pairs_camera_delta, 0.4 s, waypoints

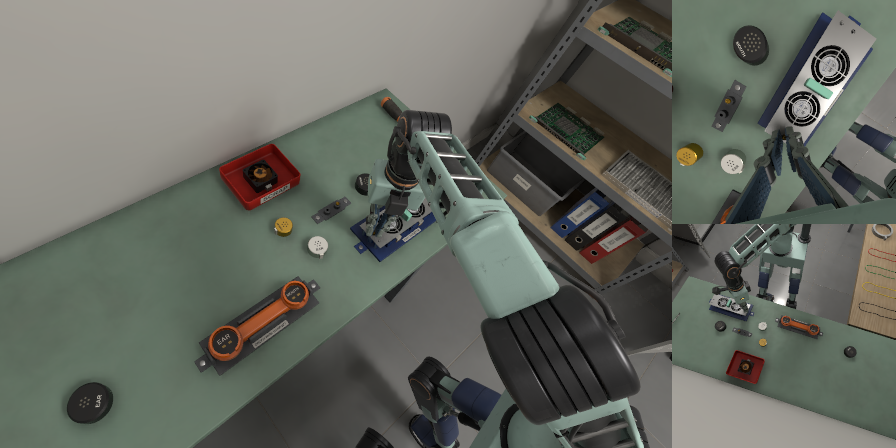R 85 8 799, -16 51 84, 98 14 10, 8. Base. Camera 722, 15 -52 -84

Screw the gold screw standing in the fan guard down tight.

position x=-3 y=+2 z=+1 rotation rx=+6.9 ry=-21.4 rz=-36.2 grip=+14
